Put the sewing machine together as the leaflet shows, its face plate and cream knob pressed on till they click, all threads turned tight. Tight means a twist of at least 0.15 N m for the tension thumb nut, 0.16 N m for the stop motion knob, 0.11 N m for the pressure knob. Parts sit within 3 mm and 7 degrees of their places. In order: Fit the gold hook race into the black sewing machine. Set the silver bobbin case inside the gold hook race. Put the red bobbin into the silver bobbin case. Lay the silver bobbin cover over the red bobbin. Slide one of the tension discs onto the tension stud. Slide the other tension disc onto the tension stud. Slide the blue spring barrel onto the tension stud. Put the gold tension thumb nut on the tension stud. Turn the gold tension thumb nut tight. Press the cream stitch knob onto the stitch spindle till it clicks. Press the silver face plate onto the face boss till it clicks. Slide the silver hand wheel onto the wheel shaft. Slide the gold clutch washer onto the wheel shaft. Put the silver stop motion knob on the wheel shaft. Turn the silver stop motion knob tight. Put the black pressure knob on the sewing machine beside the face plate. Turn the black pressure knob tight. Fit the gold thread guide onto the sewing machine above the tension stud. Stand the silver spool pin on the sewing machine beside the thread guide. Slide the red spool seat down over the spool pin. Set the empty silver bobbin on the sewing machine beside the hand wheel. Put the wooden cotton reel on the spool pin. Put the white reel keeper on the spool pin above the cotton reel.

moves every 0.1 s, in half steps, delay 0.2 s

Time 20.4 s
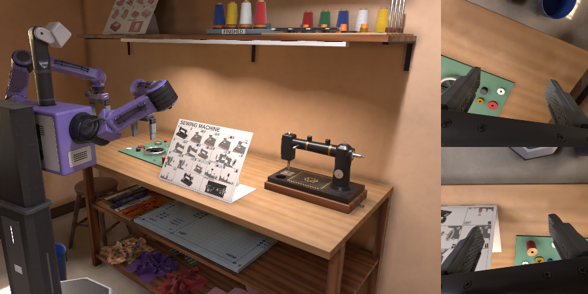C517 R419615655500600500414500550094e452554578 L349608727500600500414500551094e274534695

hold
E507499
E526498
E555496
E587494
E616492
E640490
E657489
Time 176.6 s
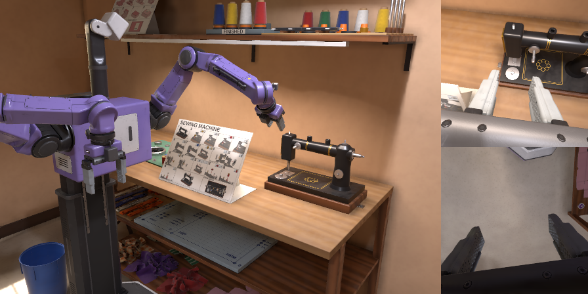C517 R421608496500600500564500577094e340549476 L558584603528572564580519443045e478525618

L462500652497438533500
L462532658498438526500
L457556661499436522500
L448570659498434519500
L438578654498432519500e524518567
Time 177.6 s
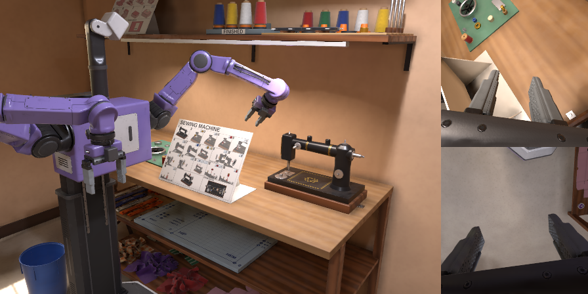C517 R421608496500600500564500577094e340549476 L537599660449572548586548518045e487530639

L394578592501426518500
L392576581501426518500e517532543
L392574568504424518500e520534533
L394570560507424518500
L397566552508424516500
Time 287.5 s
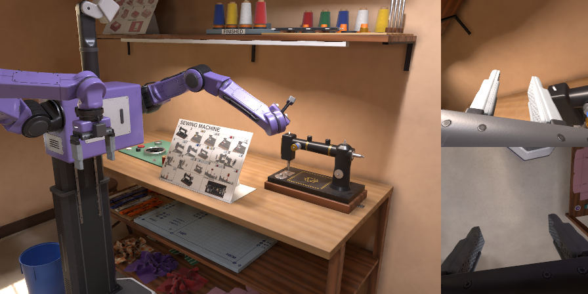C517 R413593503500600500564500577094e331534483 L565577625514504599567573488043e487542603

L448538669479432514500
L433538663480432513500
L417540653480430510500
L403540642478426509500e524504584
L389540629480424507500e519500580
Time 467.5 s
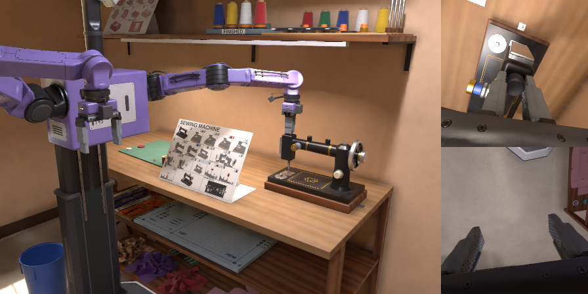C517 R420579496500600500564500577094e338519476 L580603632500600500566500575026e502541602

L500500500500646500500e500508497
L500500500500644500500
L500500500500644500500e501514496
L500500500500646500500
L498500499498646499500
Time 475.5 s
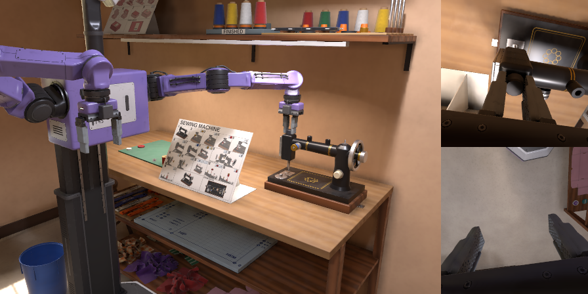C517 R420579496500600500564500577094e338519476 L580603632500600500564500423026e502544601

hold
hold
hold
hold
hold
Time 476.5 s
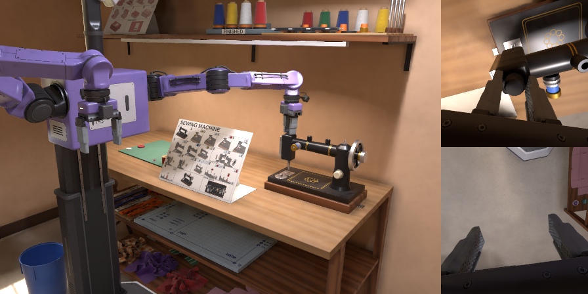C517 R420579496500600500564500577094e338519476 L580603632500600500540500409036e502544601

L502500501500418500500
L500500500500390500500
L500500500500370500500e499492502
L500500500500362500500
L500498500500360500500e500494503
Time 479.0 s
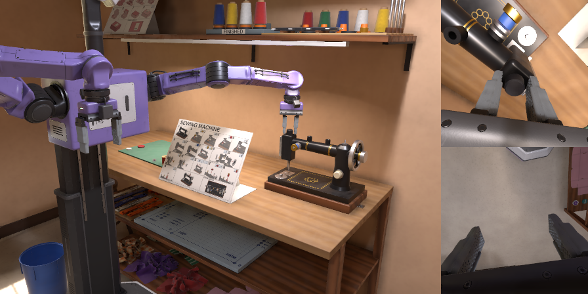C517 R420579496500600500564500577094e338519476 L580603632500600500400500492036e502539604

hold
hold
hold
hold
L500500500500500500464
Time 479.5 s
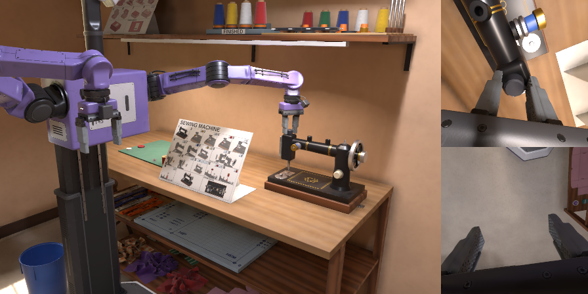C517 R420579496500600500564500577094e338519476 L580603632500600500404500472036e502538604

hold
hold
hold
L500500500500502500500
L500500500500520500500e498506496
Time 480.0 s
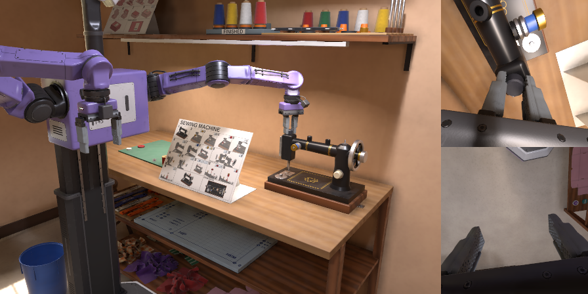C517 R420579496500600500564500577094e338519476 L580603632500600500404500472026e502538604

L500500500500544500500
L500500500500580500500
L500500500500610500500e500504497
L500500500498630499500
L500500500500638500500e501508496
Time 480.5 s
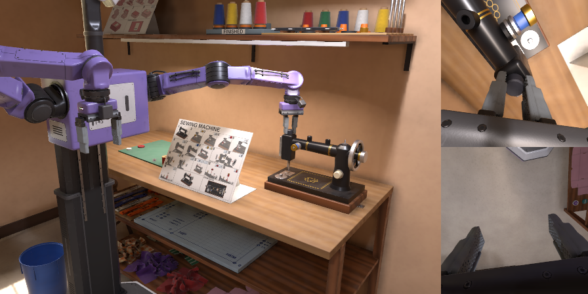C517 R420579496500600500564500577094e338519476 L580603632500600500400500505026e502539604

L500500500500640500500
L500500500500642500500
L500500500500642500500e500504497
L500500500500644500500
L500500500500644500500e501510496
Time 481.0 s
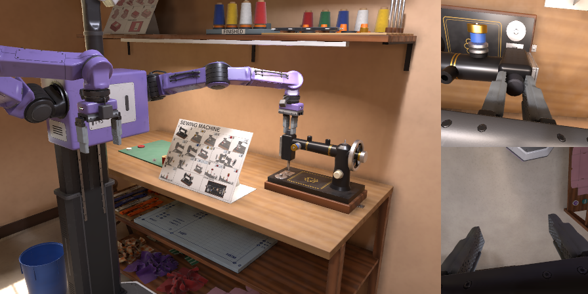C517 R420579496500600500564500577094e338519476 L580604632500600500453500588026e502540603

L500500500500644500500
L500500500500642500500
L501500498500642500500e501508498
L501500498500642500500
L501500498500644500500e501508498
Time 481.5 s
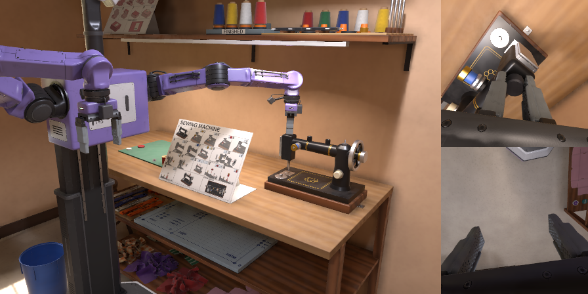C517 R420579496500600500564500577094e338519476 L580604632500600500537500593026e502541602

L501500498500644500500
L501500498500644500500e502512497
L501500498500642500500
L501500498500642500500
L500500497500642500500e502512497
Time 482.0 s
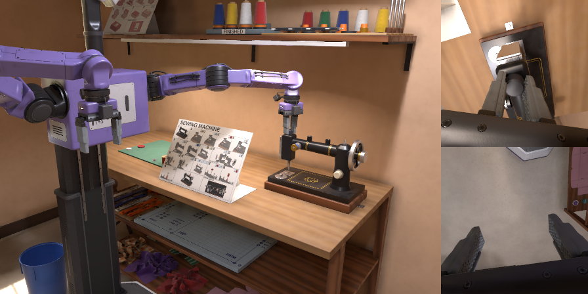C517 R420579496500600500564500577094e338519476 L580604632500600500599500514026e502542602

L500500497500644500500
L500500497500644500500
L498500499500640500500e501508498
L498500499500622500500
L498500499500598500500
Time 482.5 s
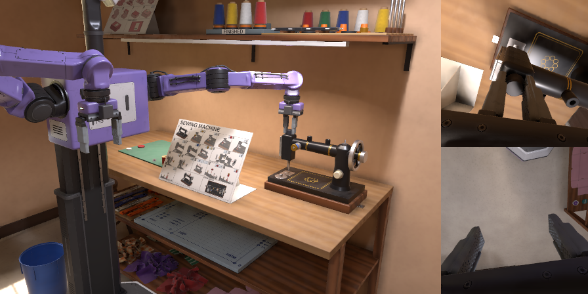C517 R420579496500600500564500577094e338519476 L580604632500600500575500434026e502544601

L498500499500562500500
hold
hold
L498500499500504500500
hold
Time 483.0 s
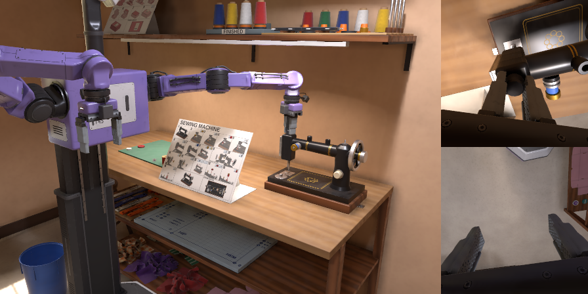C517 R420579496500600500564500577094e338519476 L580604632500600500540500408026e502544601

hold
hold
L498500499500498500510
L498500499500494500500
L498500499500478500500
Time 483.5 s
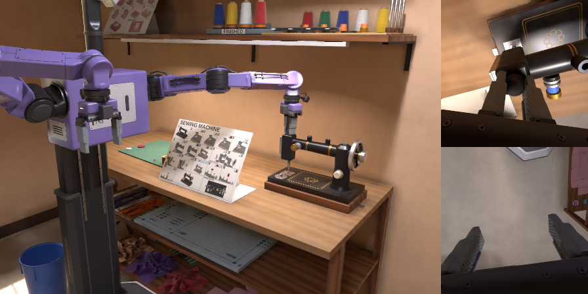C517 R420579496500600500564500577094e338519476 L580604632500600500539500408036e502544601

L500500500500454500500e500502500
L500500500500420500500
L499500502500392500500
L500500500500374500500e499492502
L500500500500364500500
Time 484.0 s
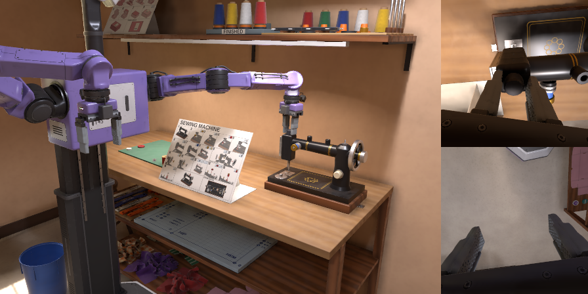C517 R420579496500600500564500577094e338519476 L580604632500600500568500427036e502544601

L500498500500362500500e503498502
L500500500499360502500
L499500502499360502500
L499500502500360500500e500492503
L500500500500360500500
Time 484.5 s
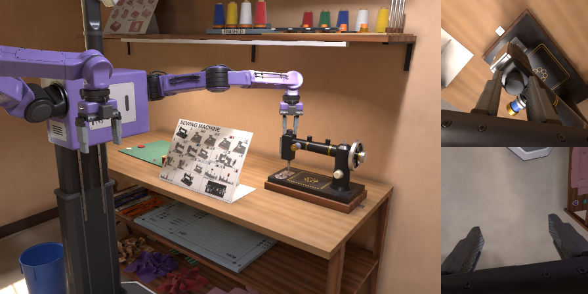C517 R420579496500600500564500577094e338519476 L580604632500600500600500510036e502542602

L500500500500360500500e500500500
L500498500500360500500
L500498500500360500500
L500500500500358500500e500492503
L500500500500358500500
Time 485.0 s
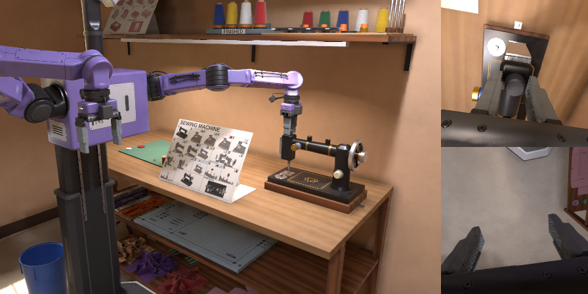C517 R420579496500600500564500577094e338519476 L580604632500600500543500590036e502541602

L500500500500360500500e500496503
L500500500500360500500
L500500500500360500500e502502501
L500500500500360500500
L500498500500360500500
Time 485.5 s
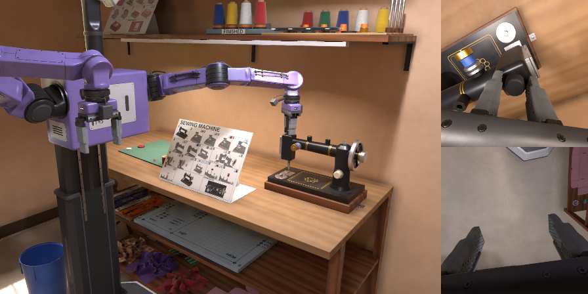C517 R420579496500600500564500577094e338519476 L580604632500600500460500592036e502540603

L500500500500360500500e500496503
L500498500500360500500
L498500499498362499500e501500498
L498500499498380499500
L500500500500404500500
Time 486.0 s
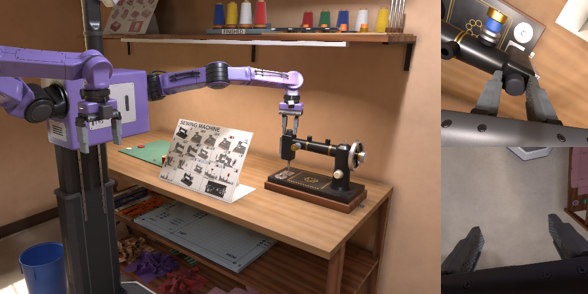C517 R420579496500600500564500577094e338519476 L580604632500600500402500522036e502539603

L500500500500438500500
hold
hold
hold
hold
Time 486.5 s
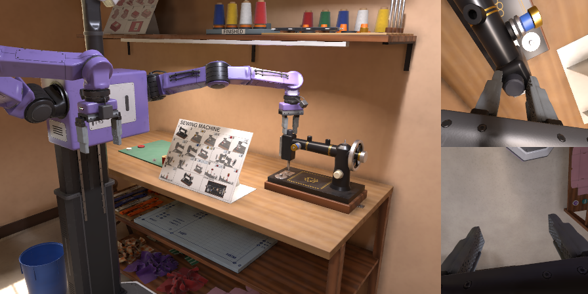C517 R420579496500600500564500577094e338519476 L580604632500600500402500479036e502539603

L500500500500500500464
hold
hold
hold
L500500500500504500500
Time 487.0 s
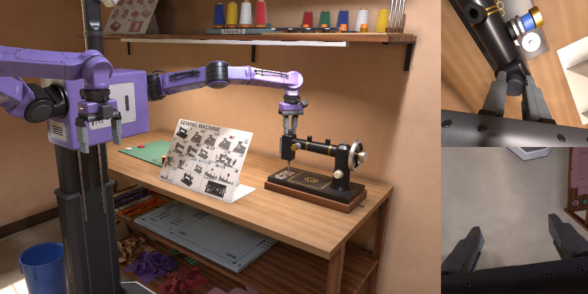C517 R420579496500600500564500577094e338519476 L580604632500600500402500478025e502539603

L500500500500520500500
L500500500500544500500
L500500500500578500500e500504497
L500500500500608500500
L500500500500628500500e501510496
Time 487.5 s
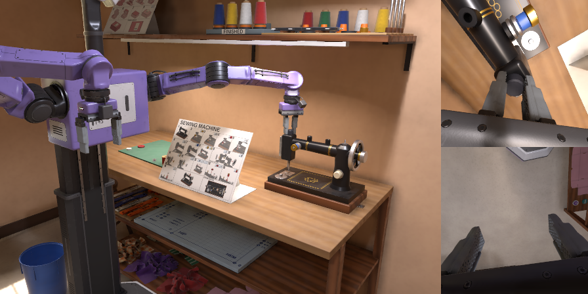C517 R420579496500600500564500577094e338519476 L580604632500600500400500497025e502539603

L500500500500636500500
L500500500500640500500
L500500500500640500500e500506497
L500500500500640500500
L500500500500640500500
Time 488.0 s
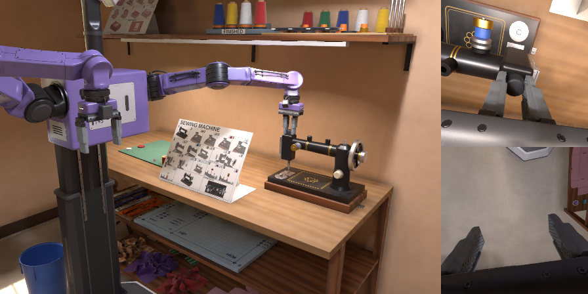C517 R420579496500600500564500577094e338519476 L580604632500600500434500575025e502540603

L500500500500640500500e501506498
L500500500500642500500
L500500500500642500500e501512496
L500500500500642500500
L501500498500640500500
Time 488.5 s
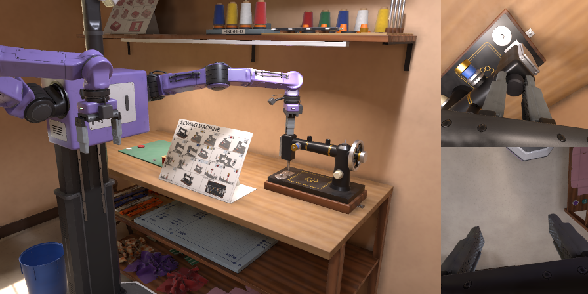C517 R420579496500600500564500577094e338519476 L580604632500600500522500598025e502541603

L501500498500640500500e498504499
L501500498500640500500
L501500498500642500500e500508497
L501500498500642500500
L501500498500640500500e501514496
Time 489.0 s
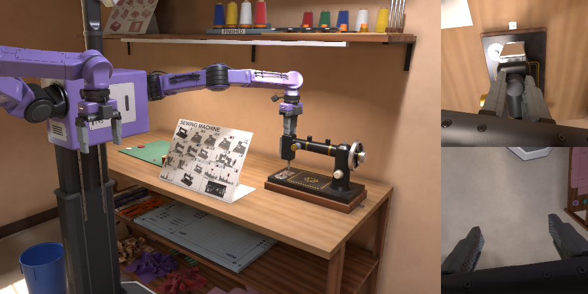C517 R420579496500600500564500577094e338519476 L580604632500600500592500540025e502542602

L501500498500640500500
L498500499500640500500
L498500499500642500500e501510496
L498500499500638500500
L498500499500620500500
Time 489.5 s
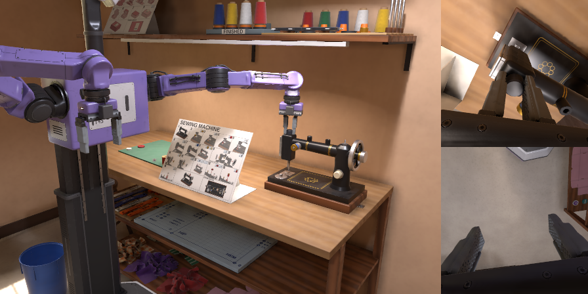C517 R420579496500600500564500577094e338519476 L580604632500600500586500449025e502543602

L498500499500596500500
L498500499500562500500
hold
hold
hold
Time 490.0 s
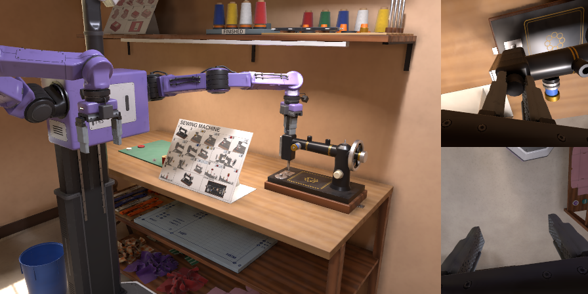C517 R420579496500600500564500577094e338519476 L580604632500600500540500408025e502544601

hold
hold
hold
L498500499500500500511
L498500499500496500500
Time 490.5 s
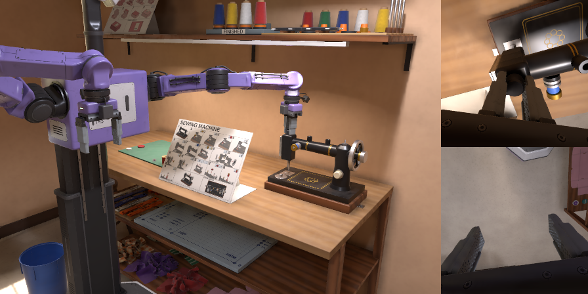C517 R420579496500600500564500577094e338519476 L580604632500600500539500408025e502544601

L498500499500476500500e503506500
L500500500500452500500
L500500500500416500500
L502500501500386500500e500496503
L499500502500366500500
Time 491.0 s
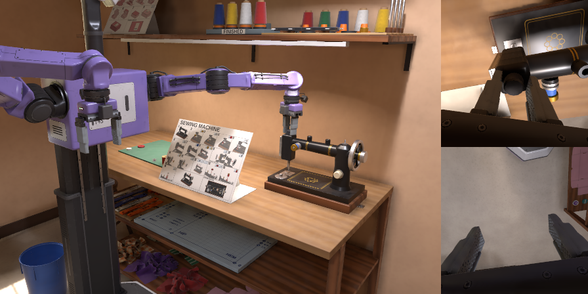C517 R420579496500600500564500577094e338519476 L580604632500600500557500418036e502544601

L500500500500356500500
L500500500500354500500e500494503
L500498500500352500500
L500500500500352500500
L500500500500352500500e502494504
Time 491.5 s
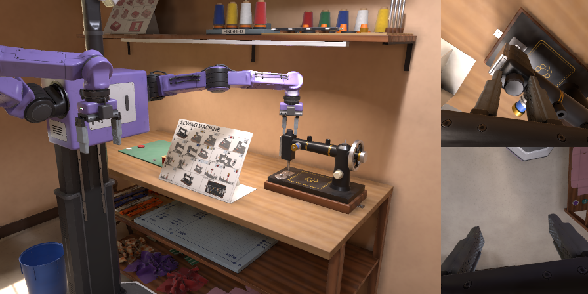C517 R420579496500600500564500577094e338519476 L580604632500600500600500507036e502543602

L500500500500352500500
L500500500500352500500e500496503
L500498500500352500500
L499498502500352500500e499494502
L500498500500352500500
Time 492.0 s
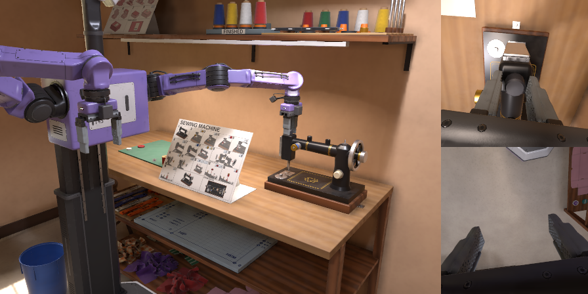C517 R420579496500600500564500577094e338519476 L580604632500600500549500587036e502541602

L500500500500352500500e499498502
L500500500500352500500
L500500500500352500500e499496502
L500500500498352499500
L500500500500350500500e499496502
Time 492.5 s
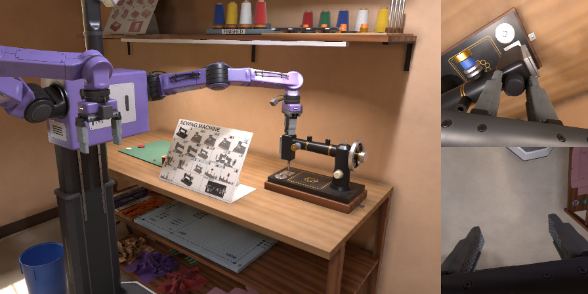C517 R420579496500600500564500577094e338519476 L580604632500600500463500593036e502540603

L500500500500350500500
L498500499500354500500e500498500
L498498499500374500500
L500500500500400500500
L500500500500436500500
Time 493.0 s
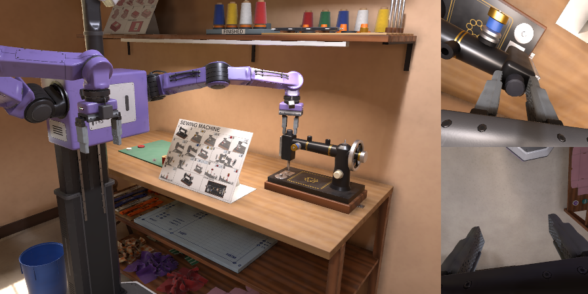C517 R420579496500600500564500577094e338519476 L580604632500600500401500514036e502539603

hold
L500500500500486500500
hold
hold
L500498500500500500464
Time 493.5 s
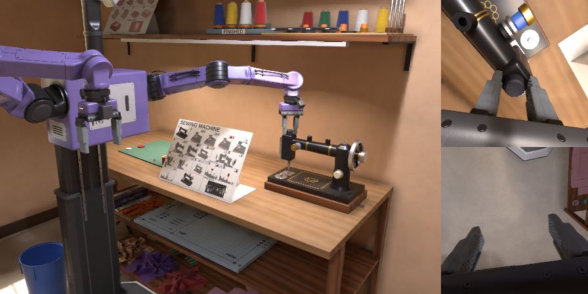C517 R420579496500600500564500577094e338519476 L580604632500600500400500493036e502539604

hold
hold
hold
L500500500500504500500
L500500500500522500500e500506497
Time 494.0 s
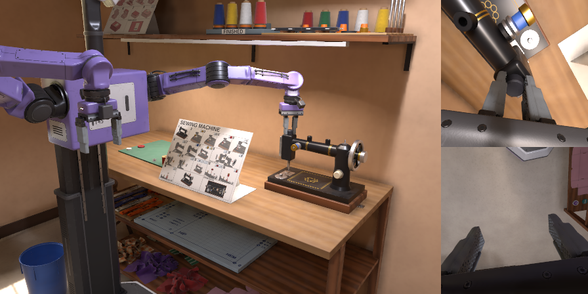C517 R420579496500600500564500577094e338519476 L580604632500600500400500493025e502539604

L500500500500546500500
L500500500500582500500
L500500500500610500500e500504497
L500500500500632500500
L500500500500640500500e501508496
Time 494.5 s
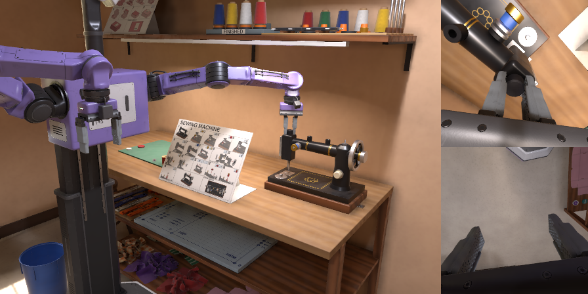C517 R420579496500600500564500577094e338519476 L580604632500600500404500528025e502539603

L500500500500644500500
L500500500500646500500e501510496
L500500500500646500500
L500500500500646500500
L500500500500646500500e501506498
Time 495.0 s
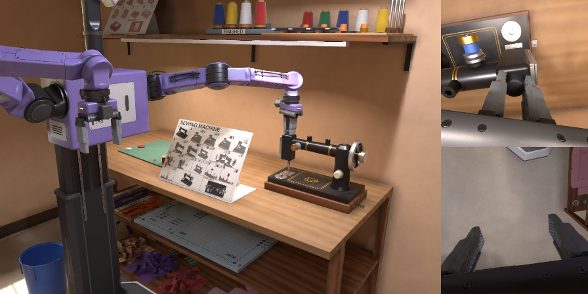C517 R420579496500600500564500577094e338519476 L580604632500600500467500594025e502540603

L501500498500646500500
L501500498500646500500e502512497
L501500498500642500500
L501500498500624500500
L501500498500602500500
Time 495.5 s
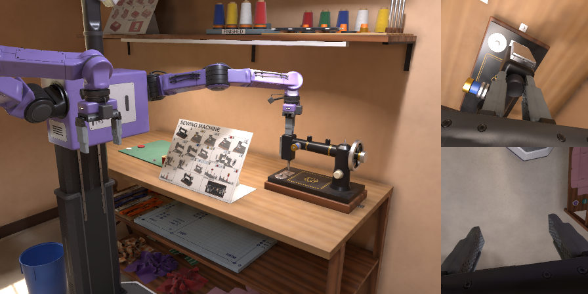C517 R420579496500600500564500577094e338519476 L580604632500600500567500575025e502542602

L501500498500584500500e498502499
L501500498500574500500
L501500498500570500500
L501500498500570500500e500508497
L500500497500568500500
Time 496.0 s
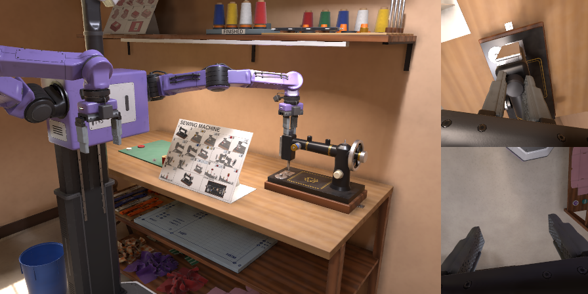C517 R420579496500600500564500577094e338519476 L580604632500600500595500532025e502542602

L500500497500566500500
L500500497500556500500
L498500499500500500500
L500500500
hold
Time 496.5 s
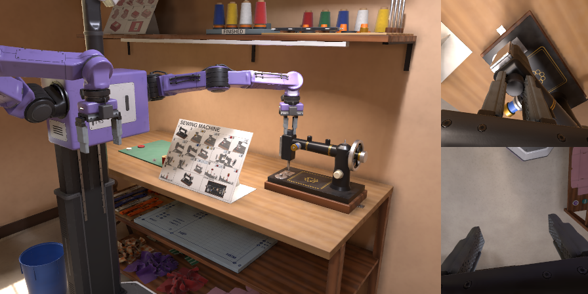C517 R420579496500600500564500577094e338519476 L580604632500600500600500496026e502543602

hold
hold
hold
hold
L500500500500506500500
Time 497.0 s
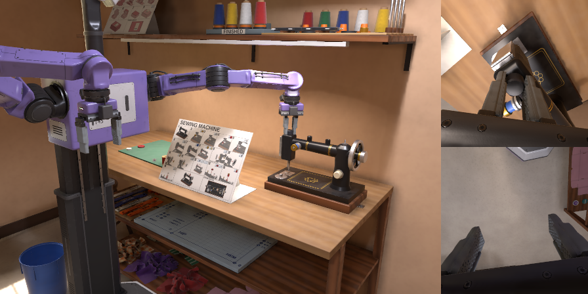C517 R420579496500600500564500577094e338519476 L580604632500600500600500506026e502542602

L500500500500512500500
L500500500500520500500
L500500500500522500500e500506497
L500500500500518500500
hold
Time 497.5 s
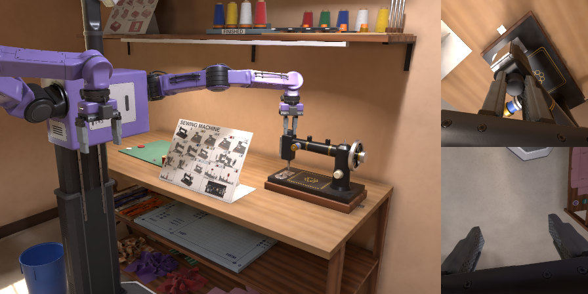C517 R420579496500600500564500577094e338519476 L580604632500600500600500497026e502542602

hold
hold
hold
hold
hold
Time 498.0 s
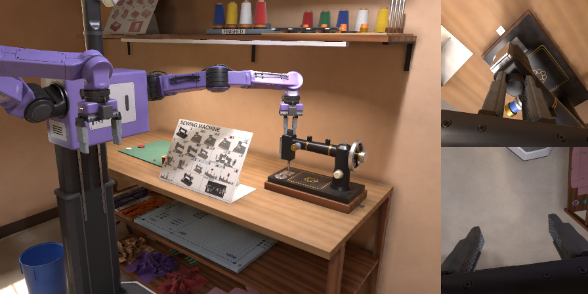C517 R420579496500600500564500577094e338519476 L580604632500600500600500495026e502543602

hold
hold
L500500500500504500513
hold
hold
